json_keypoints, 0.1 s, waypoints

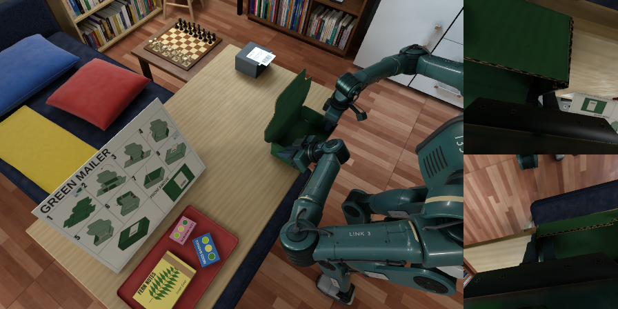R 403 -132 851, 0 0 -100, 0 100 0, 9. L 484 76 867, 73 -2 -68, 1 100 -2, 9. Base. Camera 322 617 1704, 30 -44 -85, -82 -57 0
{"right": {"points": [402.5, -131.8, 971.1, 402.7, -146.4, 851.1, 402.8, -117.4, 851.1]}, "left": {"points": [396.2, 78.6, 948.9, 484.0, 90.3, 866.7, 483.6, 61.2, 867.3]}, "base": [0.0, 0.0, 0.000]}

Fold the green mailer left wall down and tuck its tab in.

{"right": {"points": [400.9, -131.6, 969.4, 401.3, -141.2, 849.4, 401.3, -121.2, 849.4]}, "left": {"points": [397.7, 77.6, 947.9, 484.9, 87.8, 865.2, 484.8, 62.8, 865.8]}, "base": [0.1, 0.0, 0.000]}
